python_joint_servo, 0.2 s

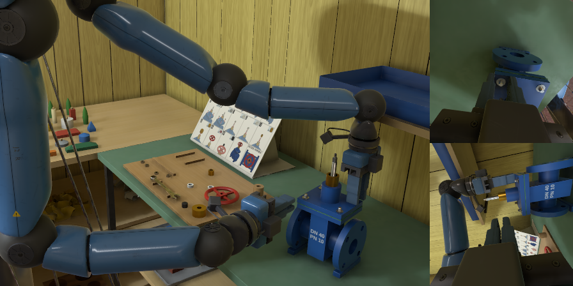R joints -7 -10 102 88 -40 2, 521 -16 1001, 68 73 0, 0 0 -100, 7. L joints -9 54 38 0 -91 -34, 706 111 958, 1 0 -100, -68 -73 0, 24. Torso joints 730. Base. Camera 372 -939 1497, 0 93 -37, 100 1 2
right.servo_j([-0.125, -0.177, 1.773, 1.543, -0.698, 0.033])
right.gripper.move(0.007)
left.servo_j([-0.165, 0.936, 0.665, 0.001, -1.592, -0.586])
left.gripper.move(0.024)
torso.move(0.730)
base.move(0.000, 0.000, 0.000)

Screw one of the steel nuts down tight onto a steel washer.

right.servo_j([-0.126, -0.178, 1.775, 1.543, -0.697, 0.033])
right.gripper.move(0.009)
left.servo_j([-0.164, 0.856, 0.897, 0.001, -1.671, -0.569])
